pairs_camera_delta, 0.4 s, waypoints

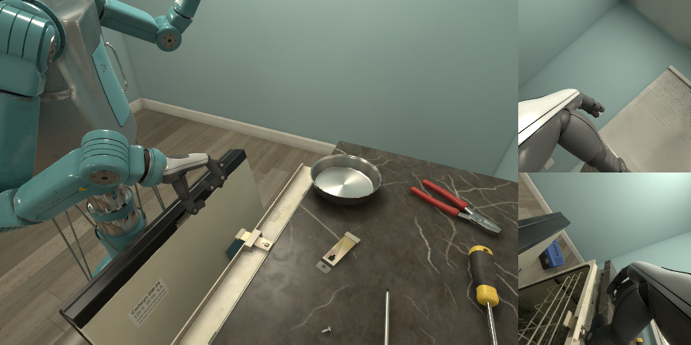R -90 51 635, 49 74 47, 58 -68 45, 25, tips 17 19 106, 17 74 107, 6 44 74. L -12 -613 832, 28 51 -81, -95 28 -15, 96, tips 15 12 123, 21 -106 124, 4 -106 125. Camera 546, -4 -78 -62

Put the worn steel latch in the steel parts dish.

R: position x=+36 y=+67 z=+55 rotation rx=-14.1 ry=-3.7 rz=-4.8 thumb thumb_x=+0 thumb_y=+0 thumb_z=+0 index index_x=+0 index_y=+0 index_z=+0 middle middle_x=+0 middle_y=+0 middle_z=+0 | L: position x=+0 y=+0 z=+0
